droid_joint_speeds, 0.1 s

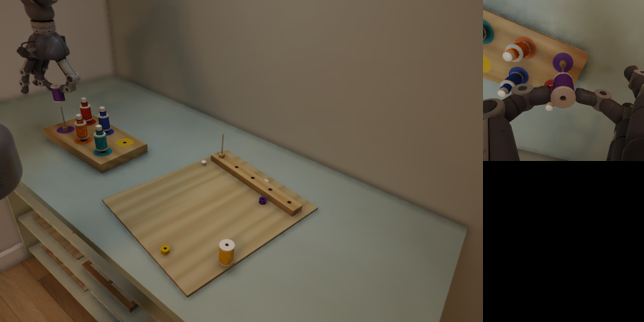R joints -34 57 12 72 -29 61 -70, 570 444 172, 0 0 -100, -20 98 0, 29, tips 0 -28 157, 30 95 176, 0 24 159, -30 107 171. Torso joints 897. Base. Camera -55 -521 606, 76 37 -53, 49 -87 8

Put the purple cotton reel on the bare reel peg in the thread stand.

[0.01, 0.01, 0.00, -0.01, 0.00, -0.01, -0.01, 0.91, 0.000, 0.000, 0.000, 0.000, 0.000, 0.000, 0.000, 0.000, 0.000, 0.000, 0.000, 0.000, -0.001, 0.000, 0.000, 0.00]
